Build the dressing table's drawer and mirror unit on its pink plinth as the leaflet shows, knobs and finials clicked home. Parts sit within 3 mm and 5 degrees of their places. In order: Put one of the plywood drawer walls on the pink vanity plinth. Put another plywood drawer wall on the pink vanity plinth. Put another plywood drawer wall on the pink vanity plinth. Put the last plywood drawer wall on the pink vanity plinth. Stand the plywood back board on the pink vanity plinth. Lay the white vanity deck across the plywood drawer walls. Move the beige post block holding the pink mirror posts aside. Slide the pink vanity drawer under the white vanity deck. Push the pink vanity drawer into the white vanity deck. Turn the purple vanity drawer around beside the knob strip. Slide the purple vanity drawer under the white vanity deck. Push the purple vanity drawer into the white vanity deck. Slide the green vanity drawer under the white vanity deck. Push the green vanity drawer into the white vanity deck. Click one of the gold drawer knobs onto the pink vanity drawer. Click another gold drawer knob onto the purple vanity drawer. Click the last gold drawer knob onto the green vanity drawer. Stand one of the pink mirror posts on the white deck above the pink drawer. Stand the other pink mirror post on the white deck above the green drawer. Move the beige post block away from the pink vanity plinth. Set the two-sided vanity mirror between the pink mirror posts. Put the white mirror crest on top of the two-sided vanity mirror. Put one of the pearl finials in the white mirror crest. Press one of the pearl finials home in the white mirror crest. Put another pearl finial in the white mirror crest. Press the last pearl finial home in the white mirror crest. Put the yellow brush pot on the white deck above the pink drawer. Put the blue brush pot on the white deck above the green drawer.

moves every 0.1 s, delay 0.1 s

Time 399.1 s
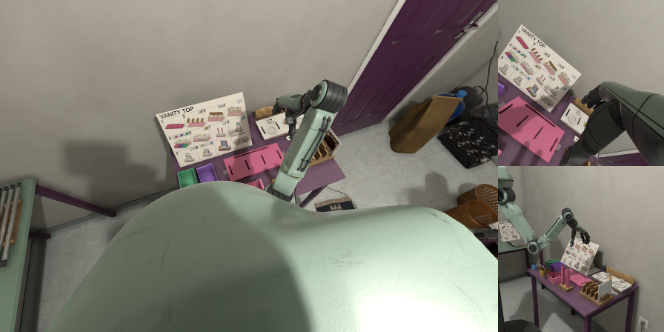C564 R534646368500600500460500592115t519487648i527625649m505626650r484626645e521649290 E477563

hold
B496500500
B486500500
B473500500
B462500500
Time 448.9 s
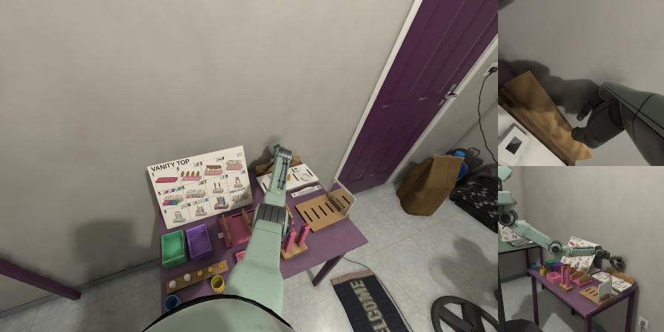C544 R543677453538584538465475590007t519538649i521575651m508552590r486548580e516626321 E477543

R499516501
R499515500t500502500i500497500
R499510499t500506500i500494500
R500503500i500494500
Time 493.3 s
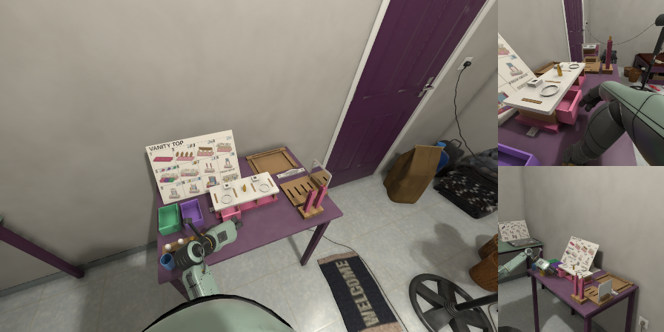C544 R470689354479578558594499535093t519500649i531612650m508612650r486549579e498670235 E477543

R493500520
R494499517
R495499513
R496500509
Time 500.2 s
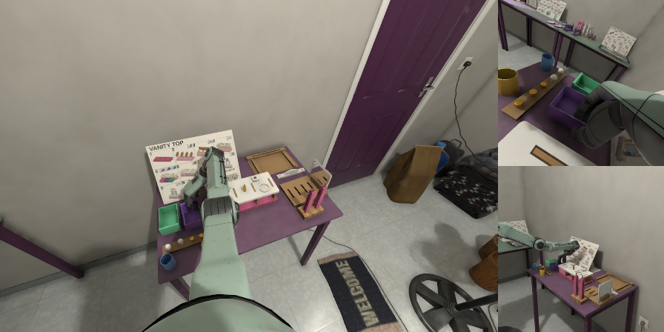C544 R440691380508598481408500460010t520541648i531570650m508571650r486548580e479622325 E477543

R500500500t500503500i500495500m500495500
Rt499503500i500495500m500495500
Rt499503501i500495500m500495500
Ri500499500
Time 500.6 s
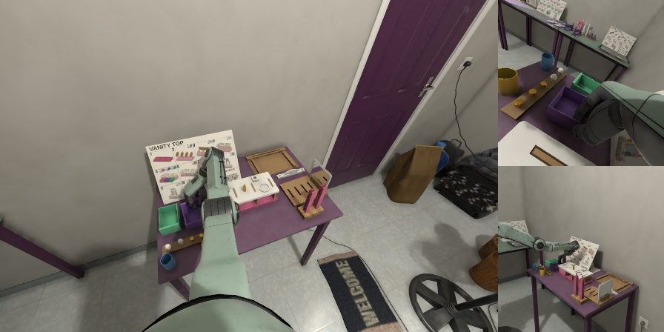C544 R440691380508598481408500460001t520544649i531564650m508565650r486548580e479622325 E477543

Rt501509497i499495498m499496498r500500498
Rt503520492i497491496m499492495r500500496
Rt504527488i497487494m499489493
R500499500r500500496
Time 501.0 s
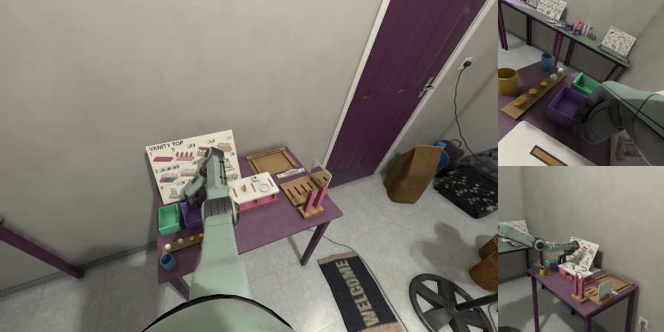C544 R440691380508598481408500460000t519546648i530563650m508563649r486549577e479622325 E477543

R500491500t503526489i497486494m499488494r500500497
R500481500500501500500r500500497
R501470499500504500500r500501497
R503464498500507500500
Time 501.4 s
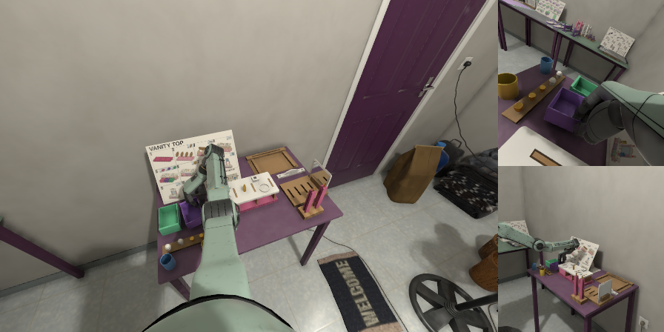C544 R440685380508598481408500462000t520547648i532562650m509563650r486549573e479624324 E477543

R504468496500512500500m497487493r500501497
R505476495500516501500
R506485495499517501500t504526489r500501497
R507491496499517501500
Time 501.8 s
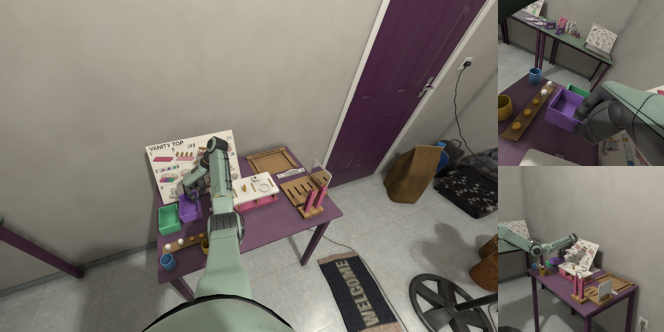C544 R442673379503598481402500481000t519547648i532562650m506563650r486550570e482633318 E477543

R506494495499518501500
R506495495499518501500r500501499
R506496495500517501500
R506496495500517501500
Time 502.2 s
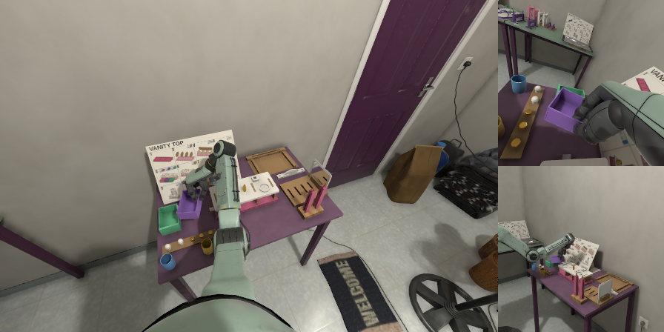C544 R445670377497598480400498508000t519547648i532562650m506563650r486551568e487641310 E477543

R506496495500517500500
R506496495500517500500
R506497495500517501500
R506496495500517501500
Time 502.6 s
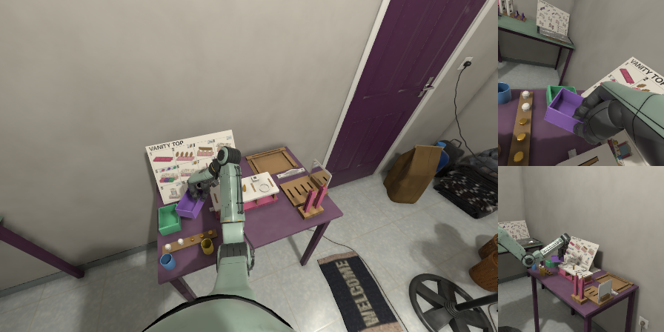C544 R447668374491598483406498534000t519547648i532562650m506563650r486551567e489649302 E477543

R506496495500517501500
R506496495500517501500
R506496495500517500500
R506496495500517500500
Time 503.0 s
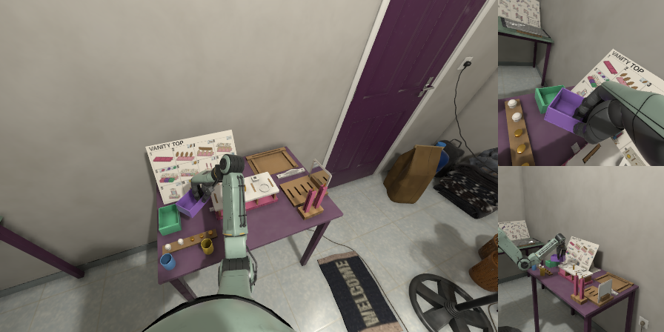C544 R450666372485598486419496558000t519547648i532562650m506563650r486551567e491655294 E477543

R505496495500518501500
R506497495500517501500
R506496495500517500500
R505496494500517500500
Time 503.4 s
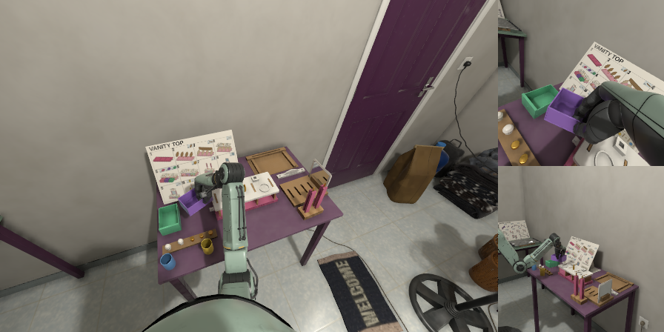C544 R452665371481598490437496578000t519547648i532562650m506563650r486551567e492659286 E477543

R505496495501516500500i495485494
R505497495501515500500
R503497496500512500500
R502498497500508500500
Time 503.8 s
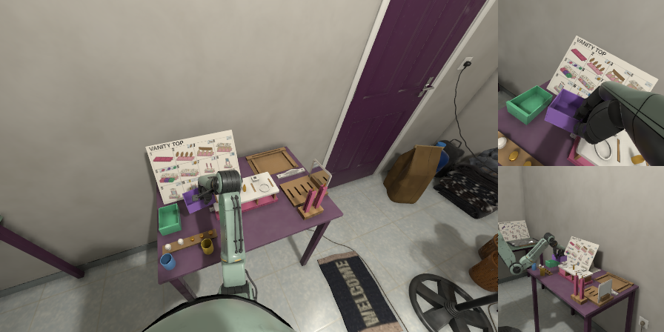C544 R454663368479598496458495591000t519547648i530562650m506563649r486551567e491662279 E477543

R501499499500504500500
hold
hold
B496500500
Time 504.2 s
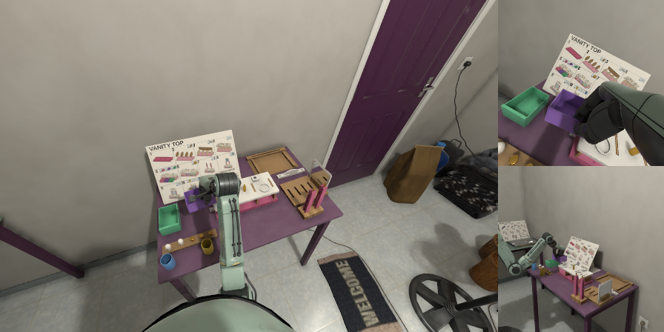C544 R455663368479598497463495593000t519547648i530562650m506563649r486551567e491663277 E477543

B485500500
B474500500
B470500500
B476500500
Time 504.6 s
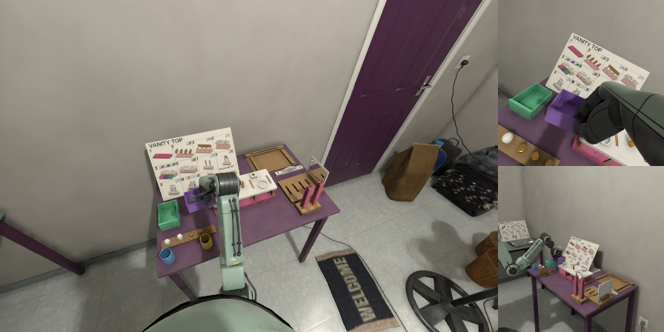C544 R455663368479598497463495593000t519547648i530562650m506563649r486551567e490663279 E477543

B488500500
hold
hold
hold
